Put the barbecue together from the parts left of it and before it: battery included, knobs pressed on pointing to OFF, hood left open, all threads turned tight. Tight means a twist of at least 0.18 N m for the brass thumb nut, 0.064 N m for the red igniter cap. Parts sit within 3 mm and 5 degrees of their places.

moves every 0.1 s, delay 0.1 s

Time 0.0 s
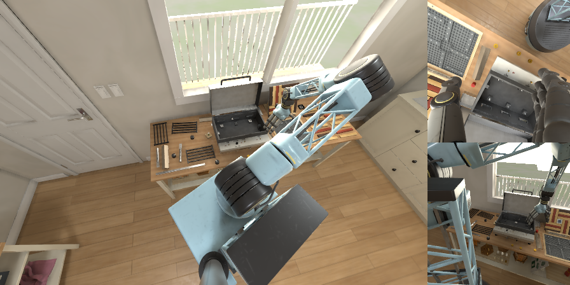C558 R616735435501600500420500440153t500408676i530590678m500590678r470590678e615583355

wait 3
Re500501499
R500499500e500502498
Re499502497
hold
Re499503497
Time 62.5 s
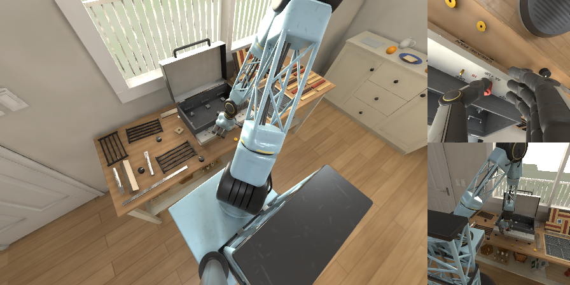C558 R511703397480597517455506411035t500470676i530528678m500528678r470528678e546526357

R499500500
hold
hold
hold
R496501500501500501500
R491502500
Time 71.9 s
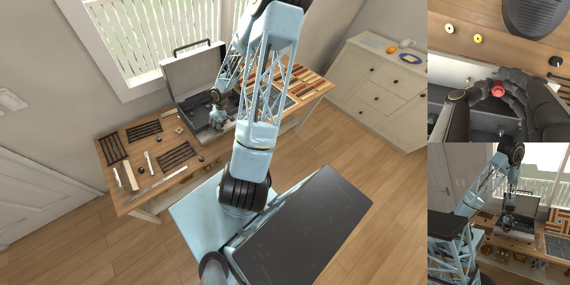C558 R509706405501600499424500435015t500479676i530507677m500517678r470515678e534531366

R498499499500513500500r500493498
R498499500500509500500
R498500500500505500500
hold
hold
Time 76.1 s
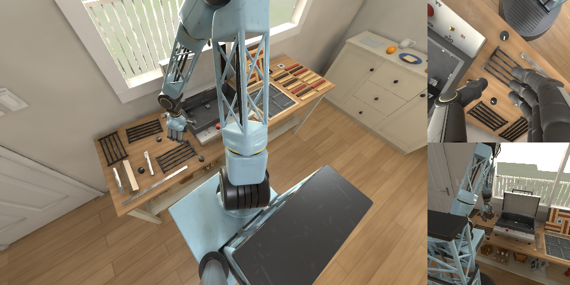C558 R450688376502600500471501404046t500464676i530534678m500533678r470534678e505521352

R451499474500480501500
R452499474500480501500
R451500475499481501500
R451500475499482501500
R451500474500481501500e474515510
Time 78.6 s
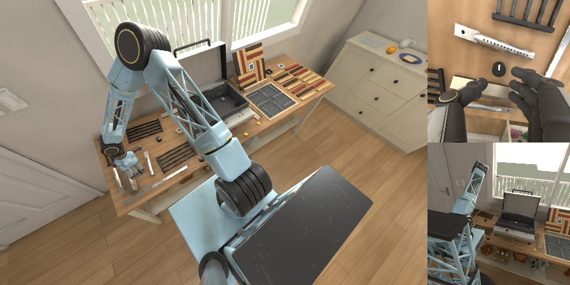C558 R382727343500600500567500425046t500464676i530534678m500533678r470534678e447566367

R501520500e490513501
R500513501e493508500
Re497504499
R500501500
hold
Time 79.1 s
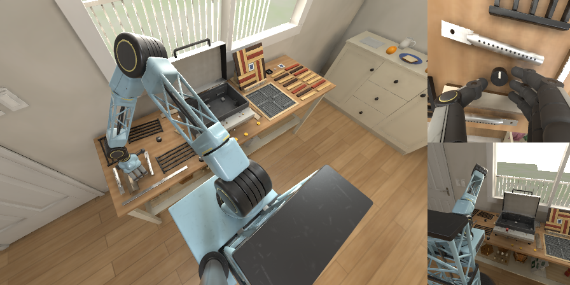C558 R382733343500600500566500425046t500464676i530534678m500533678r470534678e444570367

Rt500502500i500497500m500497500r500498500
Rt500506500i500493500m500493500r500494500
Rt500509500i500490500m500490500r500491500
Rt500511500i500489500m500489500r500489500
Rt500511500i500495500m500495500r500489500
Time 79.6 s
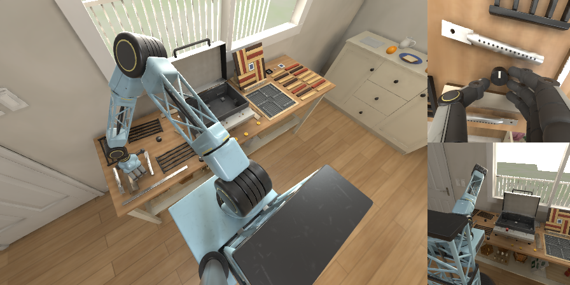C558 R382733343500600500566500425029t500472676i530524678m500524678r470525678e444570367

Rt500504500i500495500m500494500r500495500
Rt500501500i500499500m500499500r500499500
Rt500506498i500495498m500495498r500499499
Rt500514495i500491497m500491497r500495498
Rt500521491i500488496m500488496r500491497
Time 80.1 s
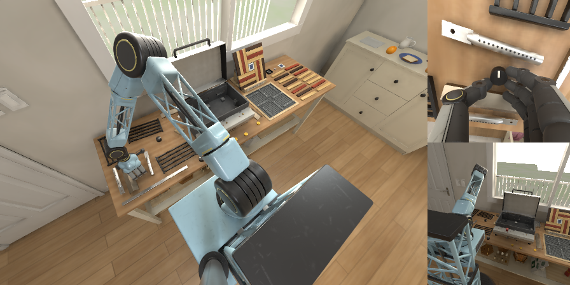C558 R382733343500600500566500425022t500476676i530522678m500521678r470519677e444570367

hold
Rt500519492i500486495m500487495
Rt500518493r500497499
hold
hold
R500492500
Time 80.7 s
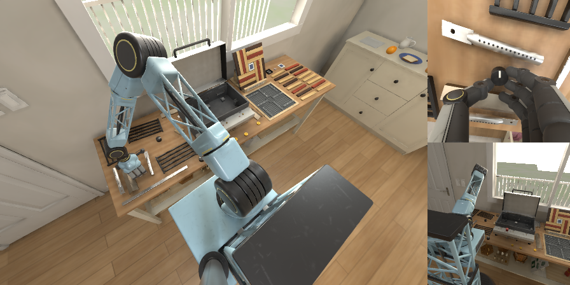C558 R382733343500600500566500425020t500479675i530522678m500521678r470511675e444570367

R500484500
R500475500
R501471500
R500472501
R501478500
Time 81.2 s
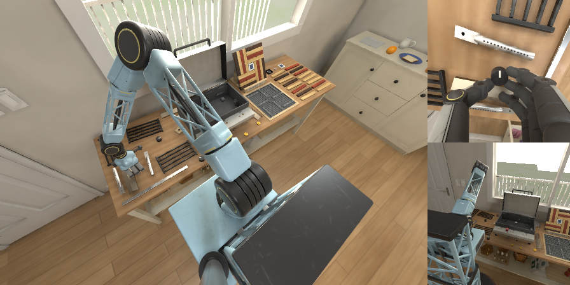C558 R382721343499600500566500425020t500479675i530522678m500521678r470511675e450561366

R500488500
hold
hold
hold
R504492502500505500500
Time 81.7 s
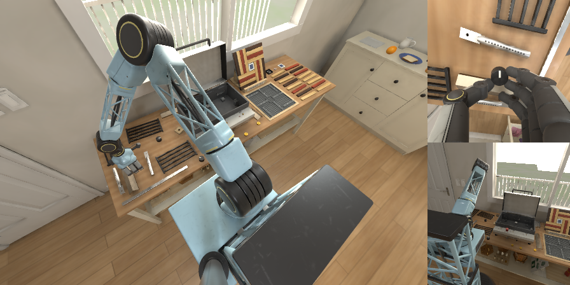C558 R382718343500600500566500425020t500479675i530522678m500521678r470511675e452560366

R507483504500510500500
R511472506500516500500
R515466508499522500500
R519459510499527500500
R522455512499530500500e535463488
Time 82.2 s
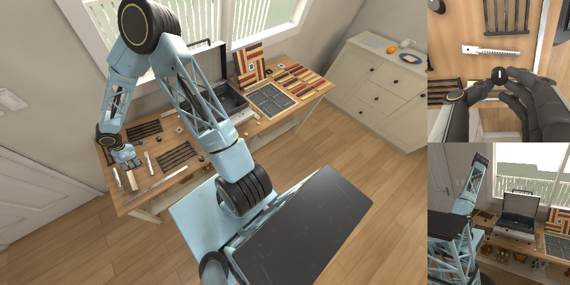C558 R389703347499600500538500407020t500479675i530522678m500521678r470511675e462545361

R525457514499532499500
R530464516499532499500t500517494m500486496
R534473519499533500500
R539481521499533500500
R543490524499532500500
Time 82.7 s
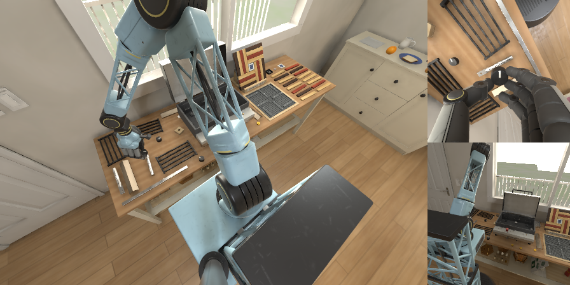C558 R405686355498600500479499402020t500478675i530522678m500521679r470511675e480528352

R545496526499532500500
R547499526499533500500
R548500526499533500500
R548500526500532500500
R548500527500532500500
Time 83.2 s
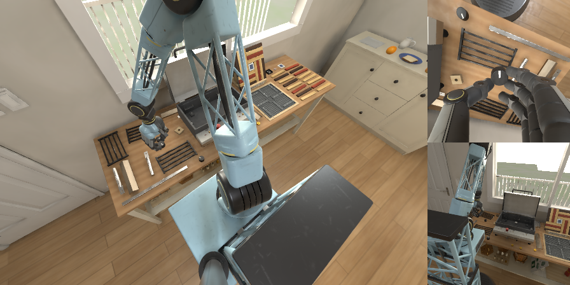C558 R430685368496600500427497432020t500478675i530522678m500521679r470511675e493520346

R547500526500532500500
R547500526500532500500
R547501526500532499500
R546500526500533500500
R546500525500533500500
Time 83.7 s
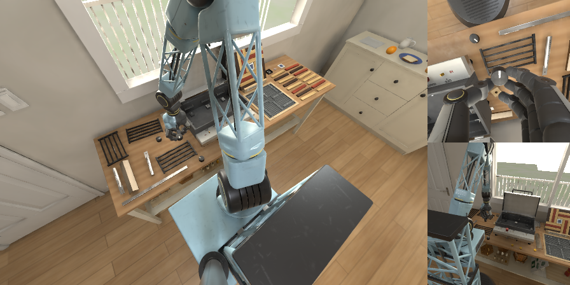C558 R455686382496600502401497485020t500478675i530522678m500521679r470511675e502517343

R545500524500532500500
R543501523500532499500
R542501523501532499500
R541501523501532499500
R541501522501533499500
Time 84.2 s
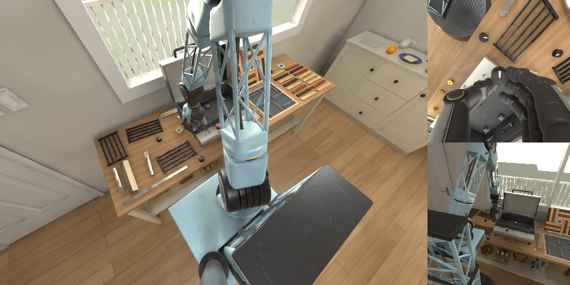C558 R478686394498600504410496543020t500478675i530522678m500521679r470511675e507516343

R540501522501533499500
R539501521501532499500
R539501521501532499500
R538501522501533499500
R538501521501533500500
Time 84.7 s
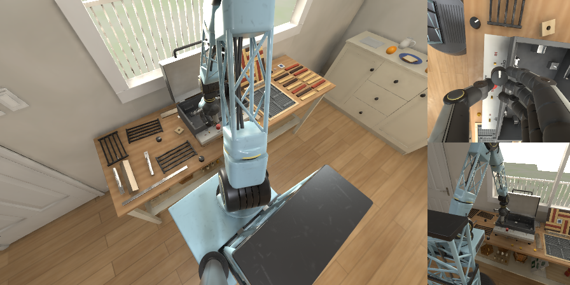C558 R499686405502600506451496587020t500478675i530522678m500521679r470511675e509517345

R538501520500532500500
R539501521500532499500
R538502522501532499500
R538502521501532499500
R539501520501532499500
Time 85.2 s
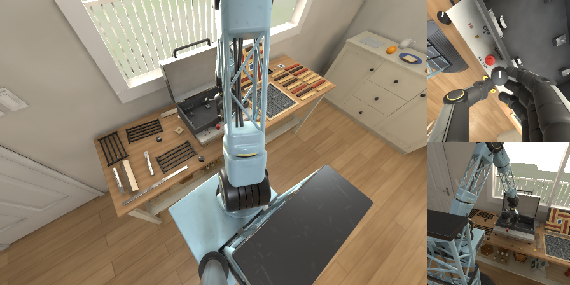C558 R519687416505600504509496599020t500478675i530522678m500521679r470511675e511520352

R539501521501532499500
R538502521501533499500t500516494i500485495m500485495
R538501522501533499500
R538501521501532499500
R536501520501530499500e505513517
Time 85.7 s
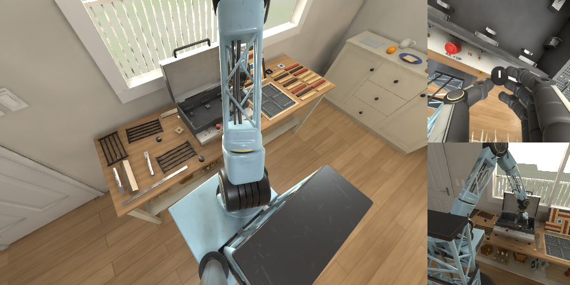C558 R540688427508600501564494577020t500478675i530522678m500521679r470511675e511527361

R532503517501527499500e505514517
R526512513500522500500e503517521
R519522510500516500500
R511528506501509499500
R505526503501504499500t500514495i500486495m500487495r500501500
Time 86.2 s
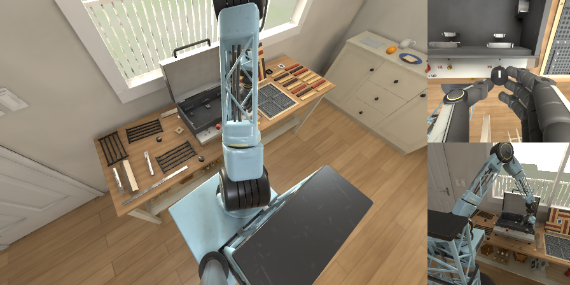C558 R552696433508600498587493549020t500478675i530522678m500521679r470511675e513536371

R500515500t500515494m500486495
R499505500t500516494i500485495r500499500
Rt500514495i500486495m500487495r500501500
Rt500510497i500488496m500489496r500502501
R500500499t500512496m500488496
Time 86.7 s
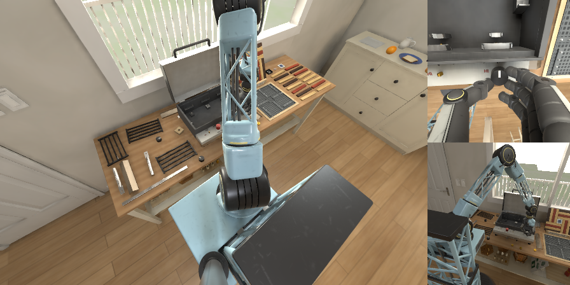C558 R552700433509600499587493548020t500478675i530522678m500521678r470512675e513538374

R500502499501499502500t500513495i500487495r500501500
R500504498502499504500i500488496
R501505499
R500506499t500515494i500487495m500488495r500499500
R499507500m500487495
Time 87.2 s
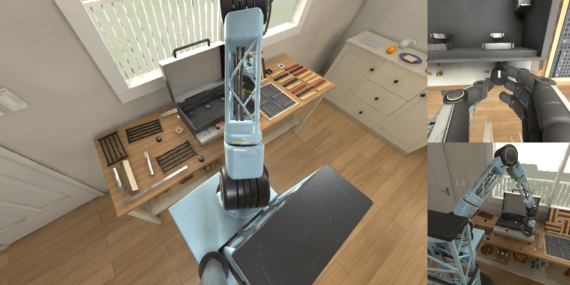C558 R552702433505600500587495549020t500478675i530522678m500521678r470512675e517538374

R500507500
hold
hold
R500499500501500500500
R500500499
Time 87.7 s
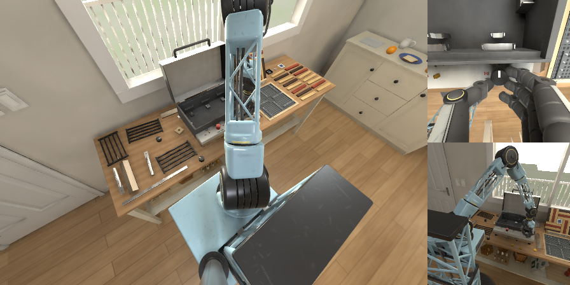C558 R552704433506600501587495549020t500478675i530522678m500521678r470512675e518539375

hold
hold
R500503500
R500507500
R500510500
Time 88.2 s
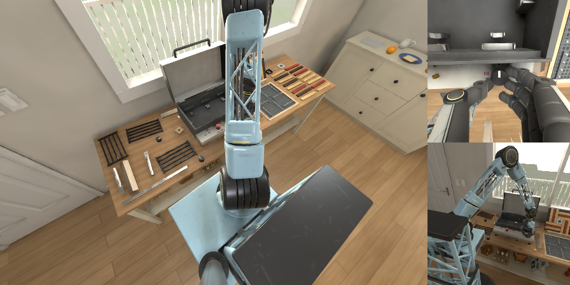C558 R552705433505600501587495549020t500478675i530522678m500521678r470512675e518540376

R500510500
R499512500t500518493i500485495m500485495r500498499
R499515500t500525489i500484495r500495498
Rt500528487i500482494m500482494r500494497
Rt500528487i500481494r500495498
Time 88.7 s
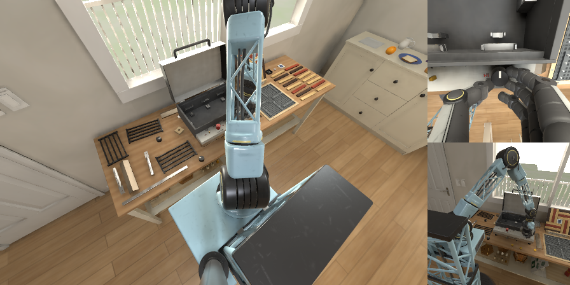C558 R552707434505600502587494549019t500480674i530523678m500522678r470508673e519541378

hold
Ri500480494
hold
R500509500
R500504500
R500501500
R500498500
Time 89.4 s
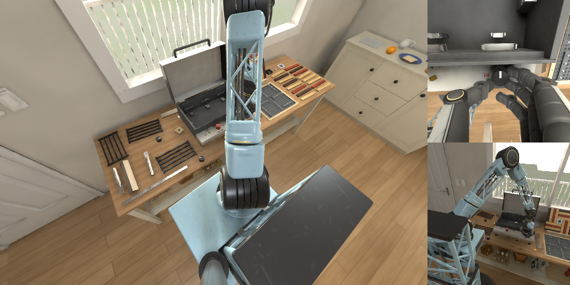C558 R552706433505600502587494549019t500480674i530523678m500522678r470505672e519540376

R501497500
R501498501
Rt500525488i500481493r500501500
Rt500524489i500482494m500482494r500502501
Rt500518493i500486496m500487496
R500500500t500506498i500495499m500495499r500499500
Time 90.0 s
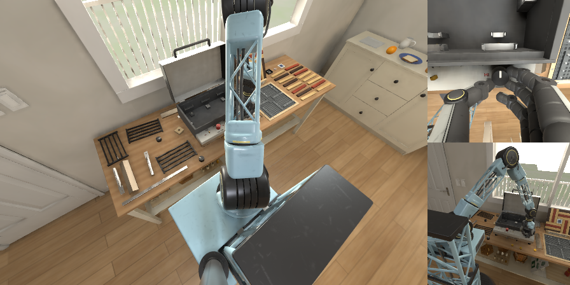C558 R552706433506600501587494549021t500479675i530524679m500523679r470506673e518540376

R500501500t500500499i500501500m500501500
Rr500500499
Rt500500499i500501500m500501500r500501500
Ri500501500r500502500
R500500500t500498500i500503500m500503500r500504501
Rt500493500i500506499m500506499r500512502
Rt500491501r500516504
Rt500492501i500502500m500502500r500515504
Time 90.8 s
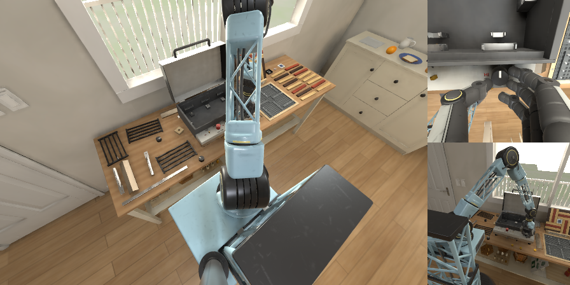C558 R552706433505600501587495549033t500473675i530530678m500528678r470516674e518540376

Rt500497501i500499500r500510503
R500492500i500498500m500499500r500506502
R500481500t500498501i500501500m500501500r500506501
R499468499t500495500i500504500m500505500r500508501
R496459497
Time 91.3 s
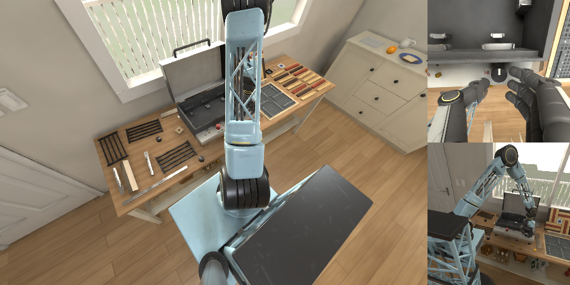C558 R552699433505600501587495549039t500468676i530531678m500530678r470529678e517536372

R485458491499499500500
R471463484
R459477478498500500500
R453490474497500500500
R452499472497499500500
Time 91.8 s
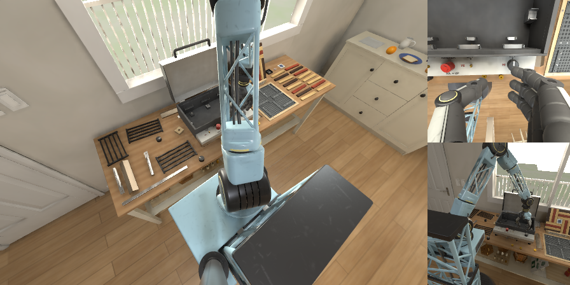C558 R536683424505600500587496549046t500464676i530533678m500534678r470533678e507524357

R452500471497499500500
R453500467
R456500464498499500500
R460500461498499500500
R463500458
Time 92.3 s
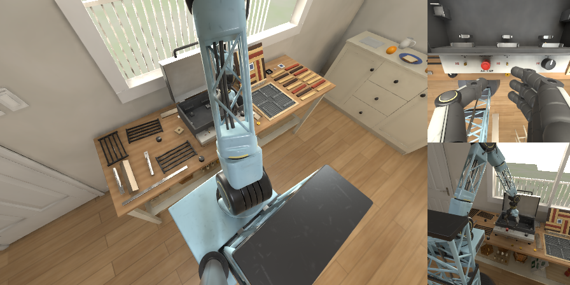C558 R513683406506600496586497551046t500464676i530533678m500534678r470533678e496519345

R465500456498500501500
R468500454
R470503453498499501500
R470507453498499500500
R471516456498500500500
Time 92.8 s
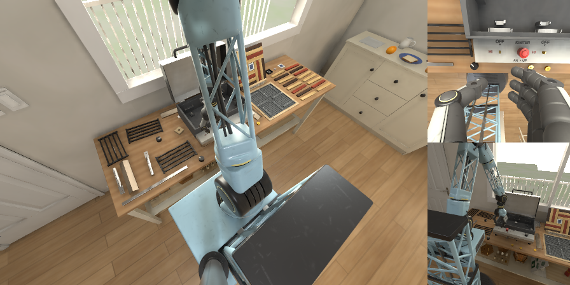C558 R495685382505600494586498552046t500464676i530533678m500534678r470533678e490514332

R473525459498500500500
R477534464
R480541470498499501500
R485546477
R489548483499500501500
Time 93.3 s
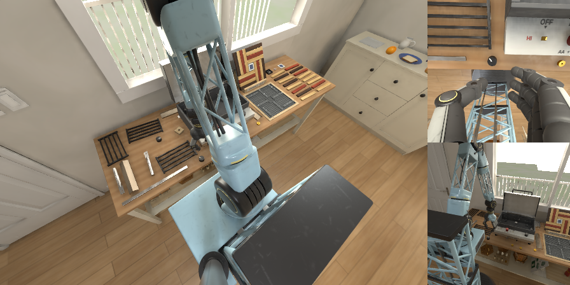C558 R483703365506599492585499552046t500464676i530533678m500534678r470533678e478523342

R492542488
R494532492
R497518495
hold
hold
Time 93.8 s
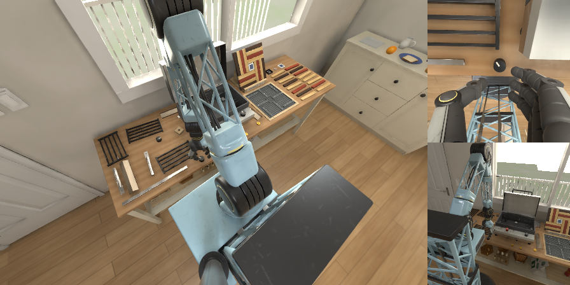C558 R481718360506599492585500552046t500464676i530533678m500534678r470533678e475534357

hold
R500500501
hold
hold
R500500501
hold
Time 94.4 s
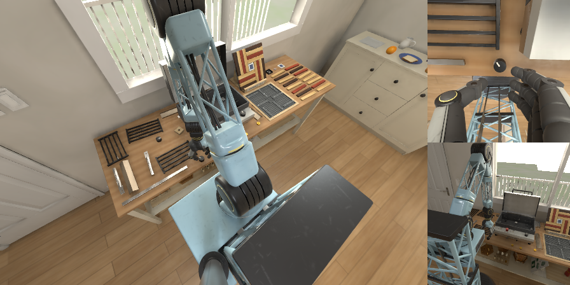C558 R481718361505600492585500552046t500464676i530533678m500534678r470533678e476534357

hold
hold
R501513500499501500500
R502525500
R502531501
R501527500
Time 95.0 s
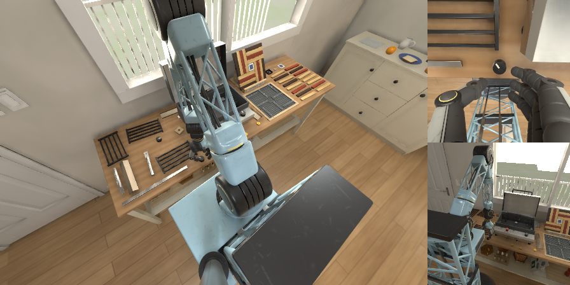C558 R481724361506599491586500552046t500464676i530533678m500534678r470533678e476542366

R500521498
R500515499
R500508500501501501500
hold
hold
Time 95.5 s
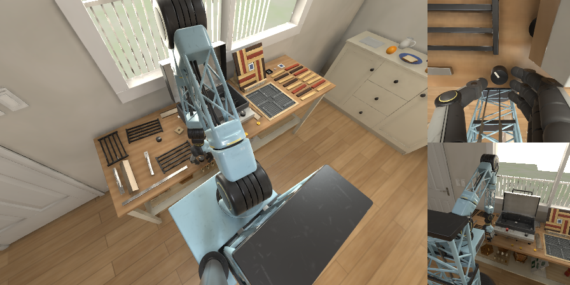C558 R482733361505599491586500551046t500464676i530533678m500534678r470533678e477549374

Rt500501500i500498500m500497500r500498500
Rt500505500i500495500m500494500r500494500
Rt500508500i500492500m500491500r500491500
Rt500510500i500490500m500489500r500489500
Rt500511500i500489500m500494500r500495500
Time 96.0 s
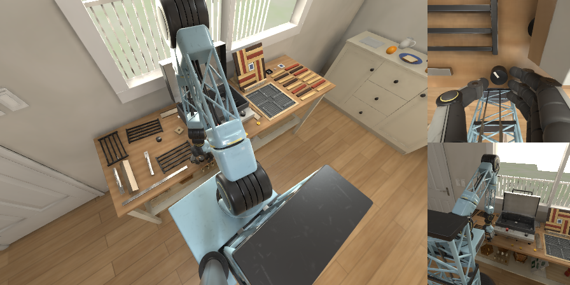C558 R481733361505600491586500551034t500469676i530527678m500527678r470526678e477549374

Rt500506501i500495500m500494500r500494500
Rt500499500i500499500m500499500r500499500
Rt500506497i500496498m500495498r500496498
Rt500514494i500492497m500492497r500493497
Rt500512496i500493498m500494498r500495498
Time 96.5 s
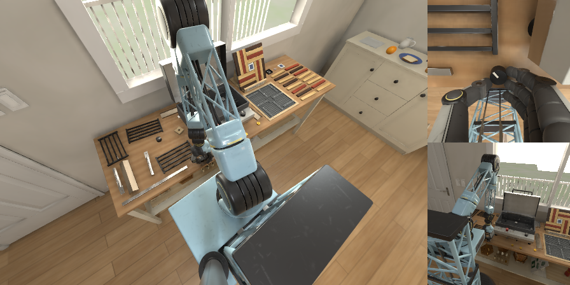C558 R481733361505600491586500551022t500475675i530522678m500520678r470519677e478549374

Rt500511496m500494498
Rt500511496i500492497m500493498r500498500
Ri500490497m500492498r500497500
hold
Rt500511497
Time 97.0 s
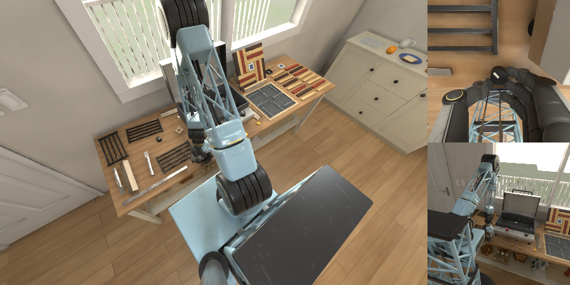C558 R481733361505600491586500551020t500478674i530522678m500520678r470514676e477549374

R500499500
R500493500
R500485500
R500476500
R500471500
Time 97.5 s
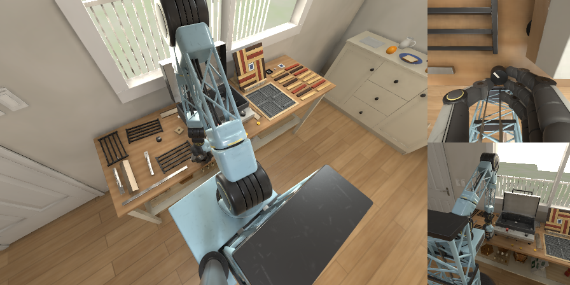C558 R481729361505600491586500551018t500478675i530522678m500520678r470513676e478543368

R501472500
R500478500t500512496i500488496m500492497
R500488500t500514495i500487496m500491497r500498499
R500496500499500499500t500512495i500488496r500499499
Rt500510496m500492497r500501500
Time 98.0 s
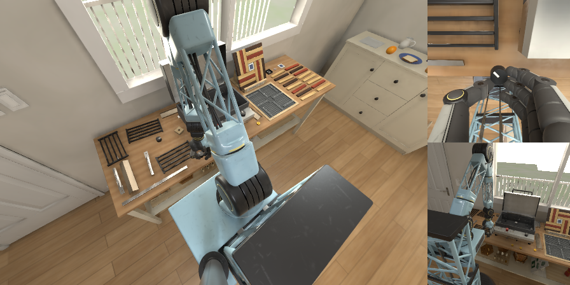C558 R481718361504600491586501551018t500479675i530522678m500519678r470512675e477534358

Rr500501500
hold
hold
R502488504500501500500
R503474508500502500500
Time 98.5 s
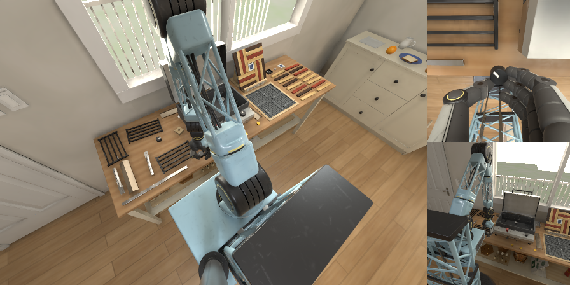C558 R481717361505599491586500551018t500478675i530522678m500519678r470512675e477532356

R504461514501504500500t500512496e506471460
R504456520501506499500e507470455
R504456529500507498500t500514495i500487496m500491497r500499500
R504460535500507498500t500516494i500486495m500490497r500497500
R504467542500508498500t500516493r500497499
